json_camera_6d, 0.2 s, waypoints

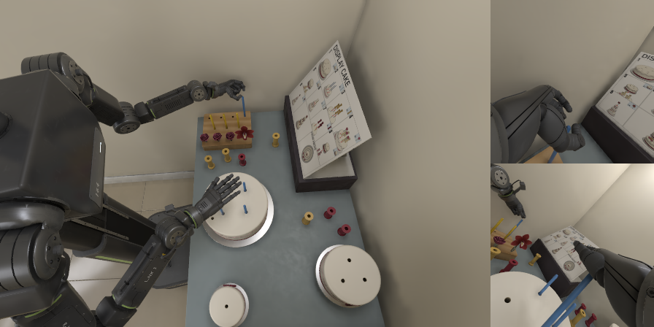R -73 108 778, 46 2 89, 56 -78 -27, 24, tips 47 87 62, 22 121 81, 4 126 89, -15 122 82, -33 103 71. L -6 -298 1020, 87 45 22, -34 85 -41, 13, tips 14 -21 90, 14 -58 92, 6 -36 62, -8 -34 55, -18 -32 50. Base. Camera 953, -7 -46 -89
{"right": {"position": [-0.073, 0.108, 0.778], "rotation": [-0.685, -0.624, 0.376, 0.562, -0.781, -0.273], "gripper": 0.024, "thumb": [0.047, 0.087, 0.062], "index": [0.022, 0.121, 0.081], "middle": [0.004, 0.126, 0.089], "ring": [-0.015, 0.122, 0.082], "little": [-0.033, 0.103, 0.071]}, "left": {"position": [-0.006, -0.298, 1.020], "rotation": [0.372, -0.283, -0.884, -0.335, 0.847, -0.412], "gripper": 0.013, "thumb": [0.014, -0.021, 0.090], "index": [0.014, -0.058, 0.092], "middle": [0.006, -0.036, 0.062], "ring": [-0.008, -0.034, 0.055], "little": [-0.018, -0.032, 0.050]}, "base": [0.000, 0.000, 0.000]}

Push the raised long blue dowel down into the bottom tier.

{"right": {"position": [-0.073, 0.108, 0.778], "rotation": [-0.685, -0.624, 0.376, 0.562, -0.781, -0.272], "gripper": 0.023, "thumb": [0.047, 0.087, 0.062], "index": [0.022, 0.121, 0.081], "middle": [0.004, 0.125, 0.089], "ring": [-0.015, 0.121, 0.082], "little": [-0.033, 0.103, 0.072]}, "left": {"position": [-0.006, -0.298, 1.021], "rotation": [0.371, -0.284, -0.884, -0.335, 0.847, -0.412], "gripper": 0.013, "thumb": [0.014, -0.021, 0.090], "index": [0.014, -0.058, 0.091], "middle": [0.006, -0.036, 0.062], "ring": [-0.008, -0.034, 0.055], "little": [-0.018, -0.033, 0.050]}, "base": [0.000, 0.000, 0.000]}
